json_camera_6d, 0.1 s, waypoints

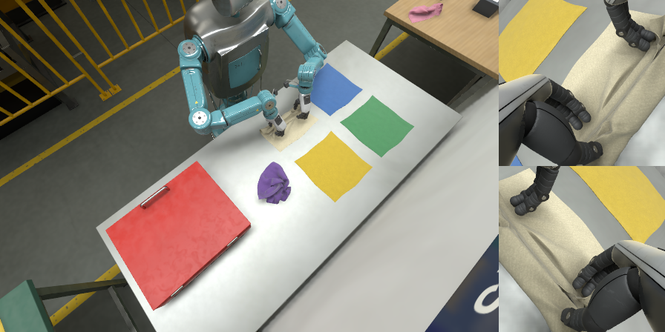R 125 -190 1167, -17 12 98, 75 65 5, 29, tips 15 24 124, 21 69 125, 4 69 125. L 246 -279 1198, -16 12 98, -40 -91 5, 29, tips 15 -25 124, 21 -69 125, 4 -69 125. Base. Camera 1039, -4 -39 -92
{"right": {"position": [0.125, -0.190, 1.167], "rotation": [0.634, -0.746, 0.207, 0.754, 0.655, 0.050], "gripper": 0.029, "thumb": [0.015, 0.024, 0.124], "index": [0.021, 0.069, 0.125], "middle": [0.004, 0.069, 0.125]}, "left": {"position": [0.246, -0.279, 1.198], "rotation": [-0.900, 0.388, -0.201, -0.404, -0.913, 0.048], "gripper": 0.029, "thumb": [0.015, -0.025, 0.124], "index": [0.021, -0.069, 0.125], "middle": [0.004, -0.069, 0.125]}, "base": [0.000, 0.000, 0.000]}

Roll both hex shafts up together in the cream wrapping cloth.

{"right": {"position": [0.129, -0.188, 1.153], "rotation": [0.632, -0.747, 0.206, 0.755, 0.653, 0.052], "gripper": 0.030, "thumb": [0.015, 0.024, 0.124], "index": [0.021, 0.069, 0.125], "middle": [0.004, 0.068, 0.125]}, "left": {"position": [0.251, -0.278, 1.184], "rotation": [-0.900, 0.387, -0.202, -0.403, -0.914, 0.044], "gripper": 0.029, "thumb": [0.015, -0.025, 0.124], "index": [0.021, -0.069, 0.125], "middle": [0.004, -0.069, 0.125]}, "base": [0.000, 0.000, 0.000]}
